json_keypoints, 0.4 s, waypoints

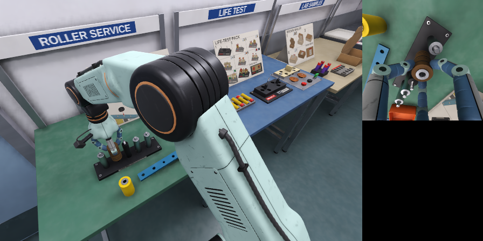R 514 160 103, 0 0 -100, 100 0 0, 33, tips 0 -25 146, 21 12 146, -22 12 146. Base. Camera 46 164 605, 61 -41 -68, -56 -83 0
{"arm": {"points": [514.2, 160.3, 222.8, 487.1, 159.9, 102.9, 540.4, 159.7, 102.7], "thumb": [0.0, -24.9, 145.8], "index": [20.7, 11.9, 146.3], "middle": [-22.0, 12.3, 146.2]}, "base": [0.0, 0.0, 0.000]}

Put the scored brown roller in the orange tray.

{"arm": {"points": [517.3, 146.0, 309.3, 497.4, 145.5, 189.4, 536.0, 145.4, 189.2], "thumb": [0.0, -14.6, 141.6], "index": [6.1, 3.7, 139.4], "middle": [-6.7, 3.9, 139.5]}}
